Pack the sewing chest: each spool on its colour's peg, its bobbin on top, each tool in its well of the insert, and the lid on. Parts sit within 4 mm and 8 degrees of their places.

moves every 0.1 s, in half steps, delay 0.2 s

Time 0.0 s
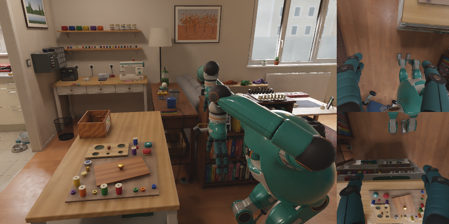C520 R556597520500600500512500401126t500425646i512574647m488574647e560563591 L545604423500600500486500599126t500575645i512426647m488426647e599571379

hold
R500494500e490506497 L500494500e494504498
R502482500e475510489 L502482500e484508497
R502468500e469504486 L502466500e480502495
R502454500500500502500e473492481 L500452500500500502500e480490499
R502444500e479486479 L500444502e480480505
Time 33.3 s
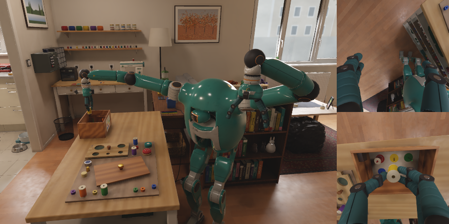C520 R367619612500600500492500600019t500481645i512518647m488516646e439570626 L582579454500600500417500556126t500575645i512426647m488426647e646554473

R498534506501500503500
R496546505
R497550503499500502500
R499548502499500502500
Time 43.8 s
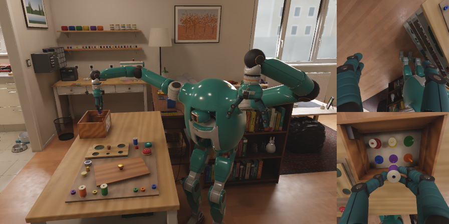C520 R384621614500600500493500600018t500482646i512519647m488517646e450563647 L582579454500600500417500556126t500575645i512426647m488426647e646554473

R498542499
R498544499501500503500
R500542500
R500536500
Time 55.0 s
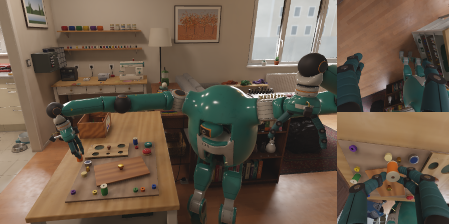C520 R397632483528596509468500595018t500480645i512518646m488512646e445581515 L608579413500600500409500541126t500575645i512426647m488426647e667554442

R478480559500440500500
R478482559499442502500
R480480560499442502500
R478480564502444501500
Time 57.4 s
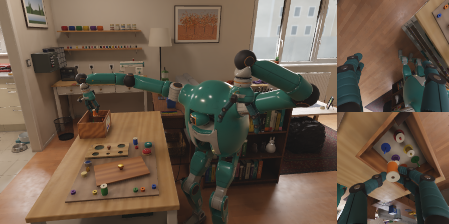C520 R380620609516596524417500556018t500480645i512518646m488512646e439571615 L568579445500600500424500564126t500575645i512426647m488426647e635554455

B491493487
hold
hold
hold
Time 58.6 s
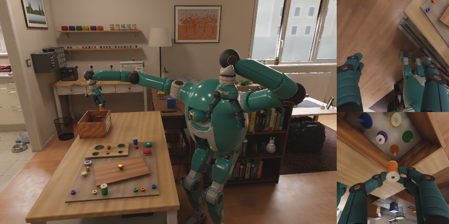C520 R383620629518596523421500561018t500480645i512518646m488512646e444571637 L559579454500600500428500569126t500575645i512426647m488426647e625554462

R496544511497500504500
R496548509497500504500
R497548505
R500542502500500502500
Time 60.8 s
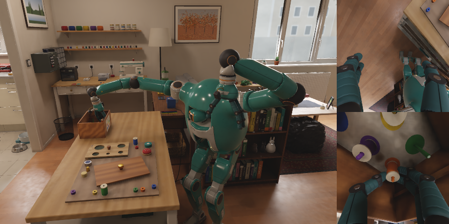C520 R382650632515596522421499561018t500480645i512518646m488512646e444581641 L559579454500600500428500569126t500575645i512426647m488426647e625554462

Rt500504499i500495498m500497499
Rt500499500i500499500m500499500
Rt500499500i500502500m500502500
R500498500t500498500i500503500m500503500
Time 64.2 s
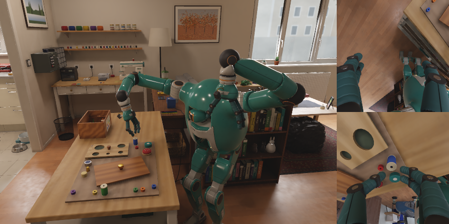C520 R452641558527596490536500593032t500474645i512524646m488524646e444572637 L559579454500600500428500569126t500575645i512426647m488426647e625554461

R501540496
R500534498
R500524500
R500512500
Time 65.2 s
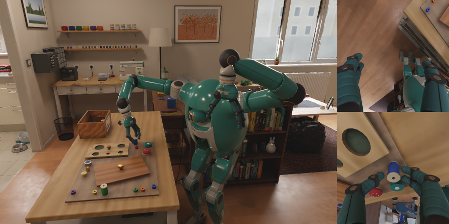C520 R452651556528596489536500593037t500472645i512526647m488526646e442576634 L559579454500600500428500569126t500575645i512426647m488426647e625554461

Rt500504500i500495500m500495500
Rt500504500i500495500m500495500
Rt500504500i500495500m500495500
Rt500499500i500499500m500495500
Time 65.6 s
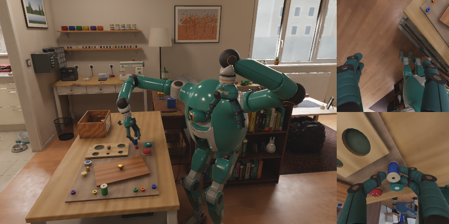C520 R452651556528596489536500593026t500477645i512521647m488521646e442576634 L559579454500600500428500569126t500575645i512426647m488426647e625554461

Rt500499500m500495500
Rt500502499i500498499m500499499
Rt500508498i500495499m500498499
Ri500495499
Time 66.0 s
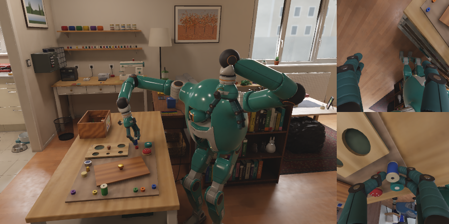C520 R452651556528596489536500593022t500477646i512518647m488516647e442576634 L559579454500600500428500569126t500575645i512426647m488426647e625554461

Rt500508498i500494499m500496499
R498490502i500493498m500495498
R495470503t500508498m500494498
R477456514
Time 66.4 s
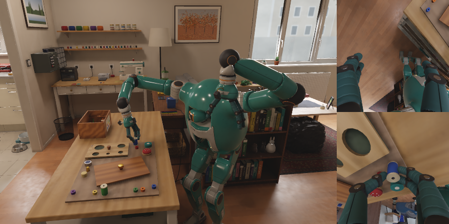C520 R452651556528596489536500593020t500480645i512518647m488516647e442576634 L559579454500600500428500569126t500575645i512426647m488426647e625554461

R448450532500502500500i500492497
R420450549500506500500t500508497
R402450559500508500500m500494498
R395450564500508500500
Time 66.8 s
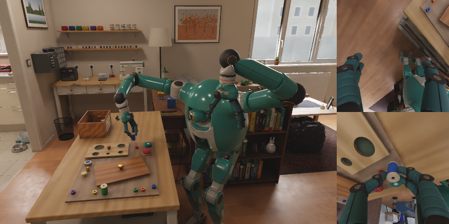C520 R447643560527596489536500593019t500480645i512518647m488516646e444573638 L560579454500600500428500569126t500575645i512426647m488426647e625554461

R394450566500510500500t500509497i500492497m500493498e510484519
R393448566500510502500t500510497i500491497e507484507
R393448566500510502500t500510496
R394452566502510500500
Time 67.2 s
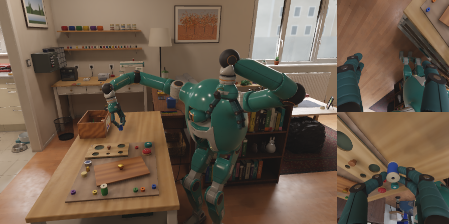C520 R425632573527595487542500591019t500480645i512517647m488516646e447570645 L559579454500600500428500569126t500575645i512426647m488426647e625554462

R393450564502510500500m500493497
R400458559502508502500
R417474548502506502500
R430488541502504502500
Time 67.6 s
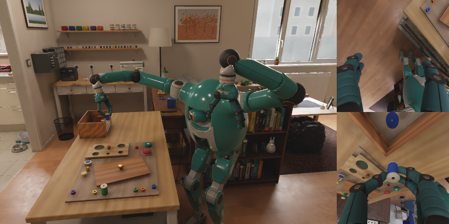C520 R401620588526595485549500587019t500480645i512517647m488516646e445570641 L559579454500600500428500569126t500575645i512426647m488426647e625554462

R451510529
R470532516
R486528507502502500500
R493512503
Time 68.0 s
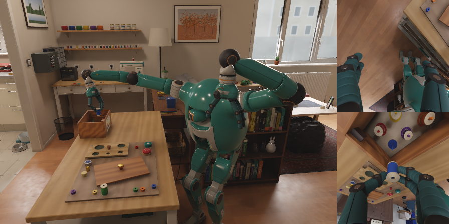C520 R386617597525595484552501585019t500480645i512517647m488516646e442572629 L559579454500600500428500569126t500575645i512426647m488426647e625554462

hold
hold
hold
R500500500
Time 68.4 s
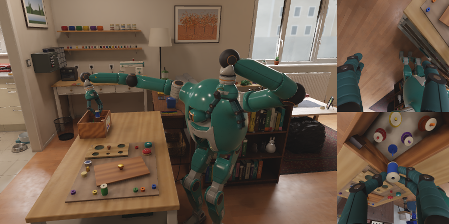C520 R384621598525596484553500585019t500480645i512517647m488516646e441574627 L559579454500600500428500569126t500575645i512426647m488426647e625554462

R500508498502500502500
R502522498503500505500
R502534498505500505500
R502544498505500505500
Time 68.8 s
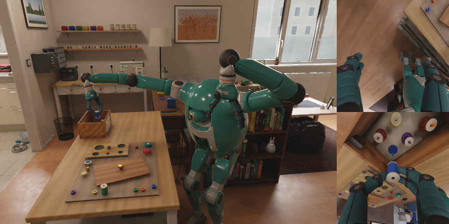C520 R384622597524596485553500585019t500480645i512517647m488516646e441574628 L559579454500600500428500569126t500575645i512426647m488426647e625554462

R500546498505500505500
R500542498
R500534500
R500526500
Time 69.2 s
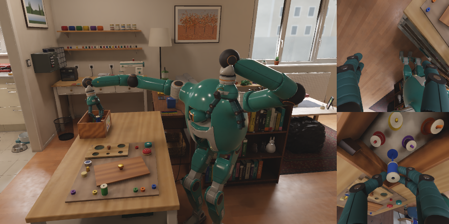C520 R385632597520597489553499585019t500480645i512517647m488516646e442576632 L559579454500600500428500569126t500575645i512426647m488426647e625554462

R500520500
R500518500
R500514500
hold
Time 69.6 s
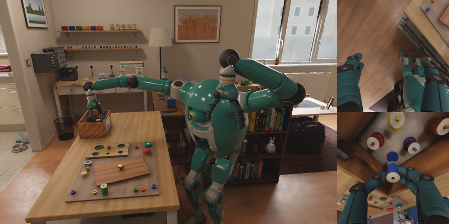C520 R385637597520597489553499585019t500480645i512517647m488516646e442578633 L559579454500600500428500569126t500575645i512426647m488426647e625554462

R500502500
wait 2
R500516500
R498534500
R498544500
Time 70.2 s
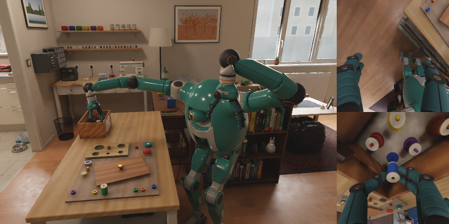C520 R385639597520597489553499585019t500480645i512517647m488516646e442579633 L559579454500600500428500569126t500575645i512426647m488426647e625554462

R500544500
R500538500
R500530500
R500516500t500510497i500490496m500493498
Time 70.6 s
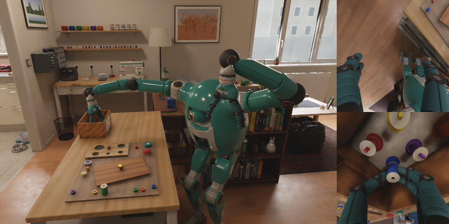C520 R385647597520597489553499585019t500480645i512517647m488516646e441582633 L559579454500600500428500569126t500575645i512426647m488426647e625554462

hold
hold
Rt500508498i500493498m500495499
Rt500503499i500498499m500499499
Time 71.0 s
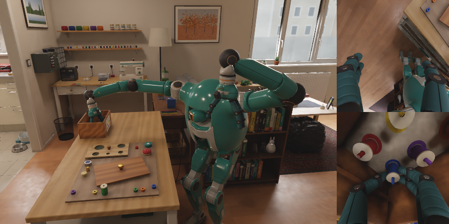C520 R385651597520597489553499585019t500480645i512517646m488515646e441584633 L559579454500600500428500569126t500575645i512426647m488426647e625554462

Rt500499500i500501500m500501500
R500498500t500498500i500502500m500502500
R500476500t500497500i500503500m500503500
R500448500t500496500i500504500m500504500e502474500
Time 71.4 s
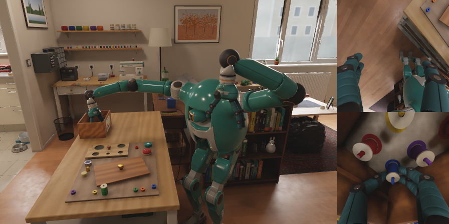C520 R385651597520597489553499585021t500479645i512518646m488516646e441584633 L559579454500600500428500569126t500575645i512426647m488426647e625554462

R500418500t500494500i500507500m500508500e506462501
R503398495t500496500m500507500e505458497
R514402464502500502500t500498500
R525420428505502507500m500503500
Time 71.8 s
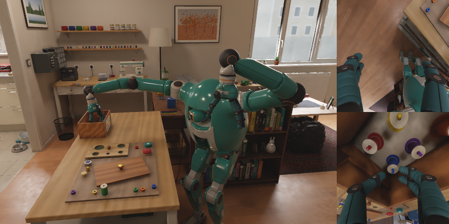C520 R385643597520597489553499585028t500475646i512521647m488520646e442579633 L559579454500600500428500569126t500575645i512426647m488426647e625554462

R534460395508502512500
R540496377511502515500
R543516370512504519500
R543518370512504521500
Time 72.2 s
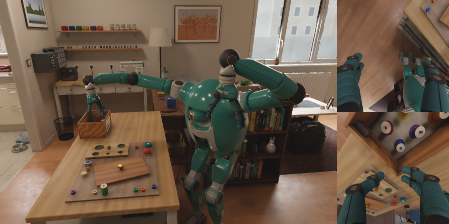C520 R389624584514599492554499584036t500472646i512526647m488526646e442572630 L560579454500600500428500569126t500575645i512426647m488426647e625554462

R545520370512504519500
R543520372512504519500
R543522372512504521500e506500391
R543520372512504521500e518500383
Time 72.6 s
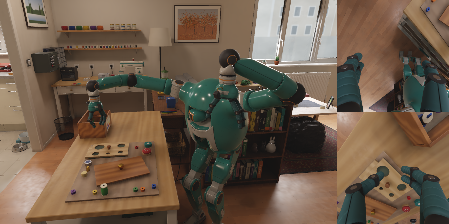C520 R398628556500600501556499583037t500472646i512526647m488526646e441572616 L559579454500600500428500569126t500575645i512426647m488426647e625554462

R543518372512504519500
R542520374512504519500
R538522383511502517500
R533522399508502512500
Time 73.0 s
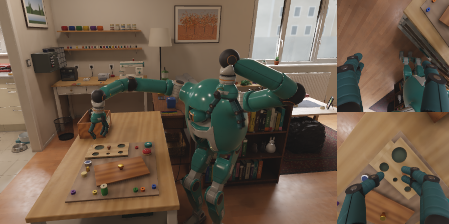C520 R407633528485598511558500581037t500472646i512526647m488526646e444573590 L559579454500600500428500569126t500575645i512426647m488426647e625554462

R526528426
R515530456
R504520480500500502500
hold
